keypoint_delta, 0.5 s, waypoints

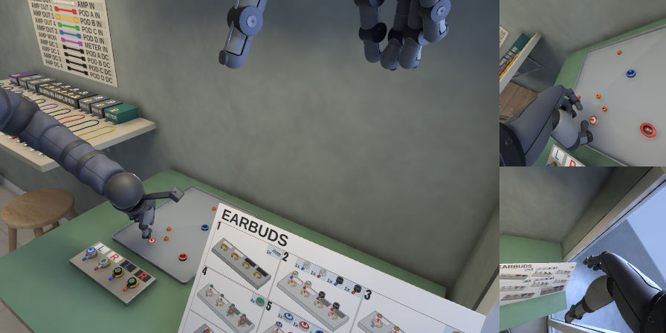R 47 36 235, 0 100 0, 93 0 37, 96, tips 15 -12 123, 21 106 124, 4 106 125, -13 107 122, -28 104 102. L -229 571 649, 0 100 0, 11 0 -99, 12, tips 18 -28 106, 18 -66 108, 7 -44 74, -10 -41 66, -21 -39 60. Base. Camera 618, 3 49 87, 100 -6 0

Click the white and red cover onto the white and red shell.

R500500500 L500544499499501504500501495t500500500m500500500r500500499l500500500 B500500500
